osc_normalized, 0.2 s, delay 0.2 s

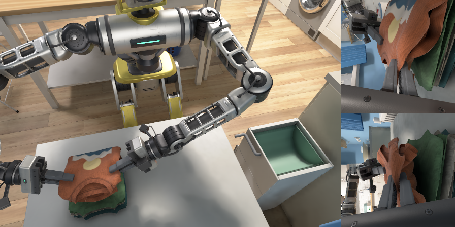R 429 -307 824, 25 92 -30, 22 -35 -91, 8. L 429 -176 822, 15 -94 -32, 21 35 -91, 6. Base. Camera 727 -79 1439, -60 15 -79, 24 97 1

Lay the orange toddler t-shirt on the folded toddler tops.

[0.033, 0.003, -0.030, -0.019, 0.032, -0.013, 0.85, 0.032, 0.004, -0.033, 0.019, 0.038, 0.000, 0.91, 0.000, 0.000, 0.000]
